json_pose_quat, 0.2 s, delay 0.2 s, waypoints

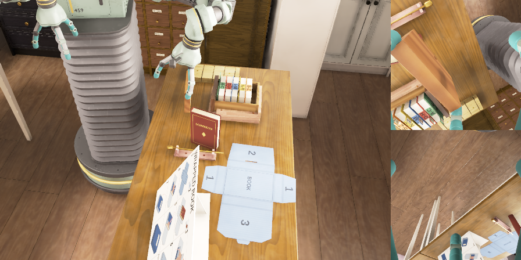R 378 -59 348, 0 0 -100, 0 100 0, 142, tips 0 -82 147, 71 41 147, -71 41 147. L 510 349 280, -2 -29 -96, -8 -95 29, 135, tips 0 74 147, 66 -37 146, -66 -37 146. Base. Camera 1535 363 1098, -69 3 -72, 4 100 0
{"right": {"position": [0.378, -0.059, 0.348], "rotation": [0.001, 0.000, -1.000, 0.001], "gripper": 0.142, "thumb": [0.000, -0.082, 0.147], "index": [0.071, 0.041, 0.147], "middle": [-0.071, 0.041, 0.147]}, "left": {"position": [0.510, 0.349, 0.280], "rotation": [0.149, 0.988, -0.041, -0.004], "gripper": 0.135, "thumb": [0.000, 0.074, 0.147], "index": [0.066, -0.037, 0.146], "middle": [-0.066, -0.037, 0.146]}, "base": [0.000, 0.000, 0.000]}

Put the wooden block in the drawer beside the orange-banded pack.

{"right": {"position": [0.377, -0.059, 0.349], "rotation": [0.001, 0.000, -1.000, 0.000]}, "left": {"position": [0.458, 0.449, 0.280], "rotation": [0.143, 0.988, -0.063, -0.008], "gripper": 0.120, "thumb": [0.000, 0.075, 0.147], "index": [0.047, -0.036, 0.149], "middle": [-0.048, -0.034, 0.149]}, "base": [-0.001, 0.000, 0.000]}
